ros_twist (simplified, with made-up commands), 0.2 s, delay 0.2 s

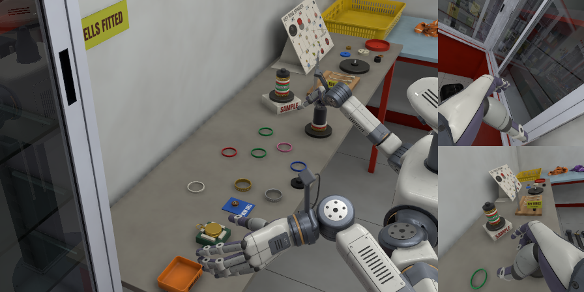R 608 -604 149, 74 0 -67, 1 -100 1, 48, tips 16 4 125, 15 90 126, 6 43 74, -10 40 66, -21 39 60. L 379 483 432, 95 -1 -32, -1 -100 0, 96, tips 15 12 123, 21 -106 124, 4 -106 125, -13 -107 122, -28 -104 102. Base. Camera 7 1139 1127, 41 -73 -54, -87 -49 -1

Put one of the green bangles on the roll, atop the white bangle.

right_twist: {linear: {x: 0.133, y: 0.068, z: -0.155}, angular: {x: 0.00, y: 0.03, z: 0.11}}
right_gripper: {position: 0.048}
right_thumb: {thumb_x: 0.000, thumb_y: 0.000, thumb_z: 0.000}
right_index: {index_x: 0.000, index_y: 0.000, index_z: 0.000}
right_middle: {middle_x: 0.000, middle_y: 0.000, middle_z: 0.000}
right_ring: {ring_x: 0.000, ring_y: 0.000, ring_z: 0.000}
right_little: {little_x: 0.000, little_y: 0.000, little_z: 0.000}
left_twist: {linear: {x: 0.000, y: 0.000, z: 0.000}, angular: {x: 0.00, y: 0.00, z: 0.00}}
left_gripper: {position: 0.096}
left_thumb: {thumb_x: 0.000, thumb_y: 0.000, thumb_z: 0.000}
left_index: {index_x: 0.000, index_y: 0.000, index_z: 0.000}
left_middle: {middle_x: 0.000, middle_y: 0.000, middle_z: 0.000}
left_ring: {ring_x: 0.000, ring_y: 0.000, ring_z: 0.000}
left_little: {little_x: 0.000, little_y: 0.000, little_z: 0.000}
cmd_vel: {linear: {x: 0.000, y: 0.000}, angular: {z: 0.00}}
